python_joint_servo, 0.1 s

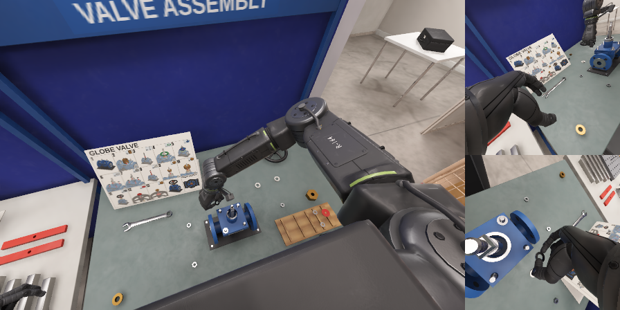R joints 77 21 -121 99 73 -47 -15, 382 -43 157, 8 -42 -90, -16 89 -43, 7, tips 15 24 91, 16 50 92, 6 38 53, -9 36 47, -19 36 42. L joints -54 36 51 106 107 -71 -51, 225 444 260, 0 -40 -92, -93 34 -14, 47, tips 13 -10 104, 20 -69 105, 5 -69 105, -8 -34 55, -18 -33 50. Torso joints 940. Base. Head -18 53. Camera 122 -21 802, 57 -19 -80, -31 -95 0
right.servo_j([1.349, 0.360, -2.109, 1.722, 1.282, -0.814, -0.264])
right.gripper.move(0.007)
right.move_thumb(0.015, 0.024, 0.091)
right.move_index(0.016, 0.050, 0.092)
right.move_middle(0.006, 0.038, 0.053)
right.move_ring(-0.009, 0.036, 0.047)
right.move_little(-0.019, 0.036, 0.042)
left.servo_j([-0.937, 0.623, 0.890, 1.859, 1.870, -1.238, -0.896])
left.gripper.move(0.047)
left.move_thumb(0.013, -0.010, 0.104)
left.move_index(0.020, -0.069, 0.105)
left.move_middle(0.005, -0.069, 0.105)
left.move_ring(-0.008, -0.034, 0.055)
left.move_little(-0.018, -0.033, 0.050)
torso.move(0.940)
base.move(0.000, 0.000, 0.000)
head.move(-0.317, 0.924)

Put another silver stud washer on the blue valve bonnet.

right.servo_j([1.328, 0.361, -2.124, 1.773, 1.207, -0.826, -0.169])
right.gripper.move(0.000)
right.move_thumb(0.016, 0.032, 0.088)
right.move_index(0.017, 0.043, 0.088)
right.move_little(-0.018, 0.035, 0.043)
left.gripper.move(0.046)
left.move_thumb(0.013, -0.009, 0.104)
left.move_middle(0.005, -0.068, 0.105)
left.move_ring(-0.008, -0.034, 0.056)
left.move_little(-0.017, -0.032, 0.050)
